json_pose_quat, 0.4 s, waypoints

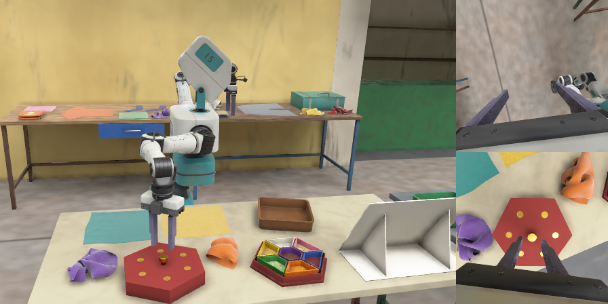R -156 -747 924, 0 0 -100, 83 -56 0, 51. L 333 496 1084, 0 0 -100, 0 -100 0, 128. Base. Camera -224 -1930 1606, 21 93 -30, 98 -21 4
{"right": {"position": [-0.156, -0.747, 0.924], "rotation": [0.001, -0.884, -0.467, 0.000], "gripper": 0.051}, "left": {"position": [0.333, 0.496, 1.084], "rotation": [0.000, 1.000, 0.000, 0.000], "gripper": 0.128}, "base": [0.000, 0.000, 0.000]}

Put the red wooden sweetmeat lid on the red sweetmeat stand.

{"right": {"position": [-0.155, -0.746, 0.864], "rotation": [0.001, -0.886, -0.463, 0.000]}}
